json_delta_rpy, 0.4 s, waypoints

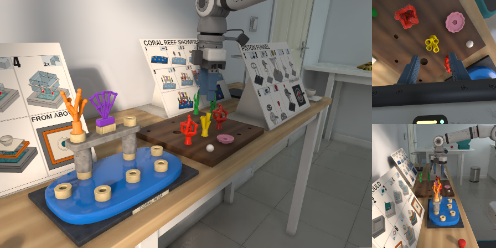R 575 -97 993, 1 0 -100, -82 57 -1, 51. Base. Camera 163 491 1161, 60 -73 -34, -77 -64 4

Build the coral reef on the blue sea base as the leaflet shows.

{"arm": {"position": {"x": 1.0, "y": -3.9, "z": -76.2}, "rotation": {"roll": 0.0, "pitch": 0.2, "yaw": 0.2}}, "base": {"forward": -0.1, "left": 0.0, "turn_left": 0.0}}
